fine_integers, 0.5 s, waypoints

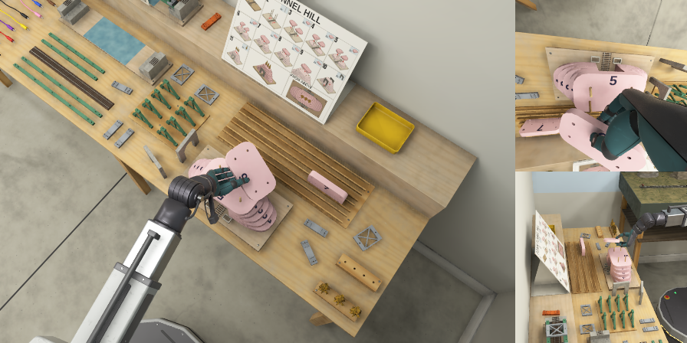R 760 107 188, 86 -39 -31, -12 44 -89, 9, tips 16 31 121, 21 56 121, 5 55 123, -12 55 119, -28 67 107. Base. Camera 463 -206 1386, 27 23 -93, 66 -75 0
75951,10716,18840,-7779,18935,-10818,931,1553,3121,12149,2068,5650,12148,470,5454,12309,-1181,5464,11878,-2761,6652,10738,0,0,0

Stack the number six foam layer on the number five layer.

71181,13874,17620,-12728,15208,-12706,0,1481,4640,11628,2028,5059,11972,433,4853,12049,-1175,5412,11857,-2778,6714,10738,-7,-8,0
